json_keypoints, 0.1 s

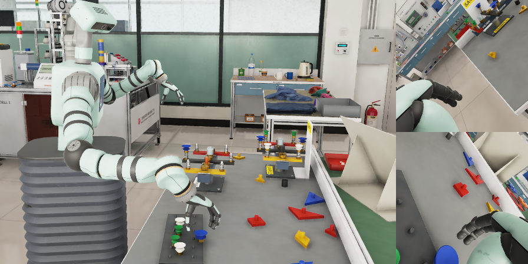R 408 -613 853, 0 0 -100, 97 25 0, 56, tips 13 5 104, 20 72 105, 5 75 105. L 400 411 1038, 0 0 -100, -98 17 0, 81, tips 13 10 103, 18 -89 104, 3 -90 105. Base. Camera 252 -1683 1382, 13 96 -23, 99 -13 1
{"right": {"points": [407.5, -613.2, 973.3, 370.9, -622.9, 853.4, 444.1, -603.9, 853.3], "thumb": [12.9, 5.1, 104.4], "index": [19.6, 72.1, 104.8], "middle": [5.3, 74.5, 105.0]}, "left": {"points": [400.2, 410.8, 1158.4, 350.8, 419.5, 1038.3, 449.9, 402.1, 1038.4], "thumb": [12.7, 10.3, 103.3], "index": [17.8, -89.0, 104.3], "middle": [3.4, -89.5, 105.2]}, "base": [0.0, 0.0, 0.000]}

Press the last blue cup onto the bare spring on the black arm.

{"right": {"points": [407.5, -613.1, 957.6, 375.3, -621.7, 837.6, 439.8, -605.0, 837.6], "thumb": [12.9, 10.1, 104.4], "index": [19.6, 66.1, 104.8], "middle": [5.2, 69.5, 105.0]}, "base": [-0.1, -0.1, 0.000]}
